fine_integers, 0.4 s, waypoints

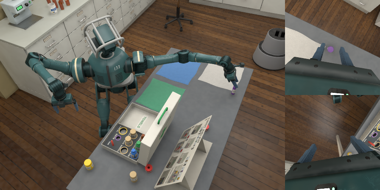R 406 -255 229, 0 0 -100, 0 100 0, 110. L 236 870 110, 18 46 -87, 93 -36 0, 48. Base. Camera 1366 211 1343, -67 0 -74, 8 99 -8
40572,-25487,22853,-3,31415,8,11000,23591,86970,11027,-22940,-15742,-6115,4768,0,0,0

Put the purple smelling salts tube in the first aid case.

40573,-25482,22851,-3,31415,6,11000,23507,86990,6148,-22943,-15745,-6110,4768,-5,-1,-1
